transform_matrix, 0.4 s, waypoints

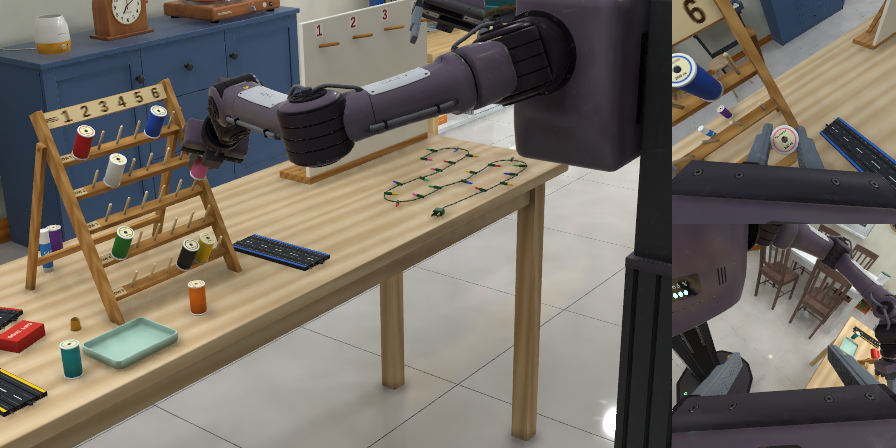R 346 -32 415, -36 76 -55, 73 59 34, 110. L 695 253 221, 74 -34 -58, -59 -74 -32, 29. Camera -642 1515 782, 59 -72 -36, -78 -62 -4
right matrix: -0.579 0.733 -0.358 0.346 0.278 0.590 0.758 -0.032 0.767 0.339 -0.545 0.415; gripper: 0.110
left matrix: 0.323 -0.589 0.740 0.695 -0.579 -0.742 -0.338 0.253 0.748 -0.320 -0.581 0.221; gripper: 0.029

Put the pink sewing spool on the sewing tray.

right matrix: -0.579 0.733 -0.357 0.346 0.279 0.589 0.758 -0.032 0.766 0.340 -0.545 0.415
left matrix: 0.322 -0.591 0.740 0.687 -0.580 -0.741 -0.339 0.253 0.748 -0.321 -0.581 0.236; gripper: 0.000
